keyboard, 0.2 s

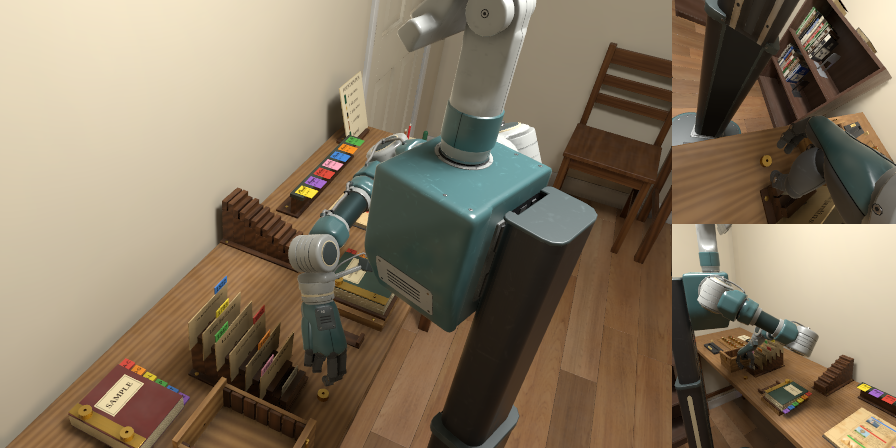R 62 877 715, -4 100 1, 32 2 -95, 33, tips 15 23 124, 24 71 125, 7 71 125, -10 40 66, -22 39 60. Base. Camera 955, 6 60 80, 100 -9 0

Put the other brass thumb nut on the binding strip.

> a2 f21 s11 q1 l2
